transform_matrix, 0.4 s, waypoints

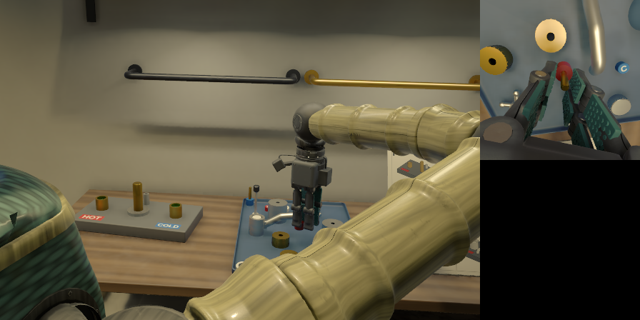R 809 -212 74, 0 0 -100, 98 -21 0, 20. Base. Camera -203 -393 536, 90 31 -30, 33 -94 2
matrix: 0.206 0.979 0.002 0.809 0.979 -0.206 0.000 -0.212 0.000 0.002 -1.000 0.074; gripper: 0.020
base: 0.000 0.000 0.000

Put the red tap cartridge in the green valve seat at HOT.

matrix: 0.206 0.978 0.000 0.804 0.978 -0.206 -0.002 -0.173 -0.002 0.001 -1.000 0.153; gripper: 0.000
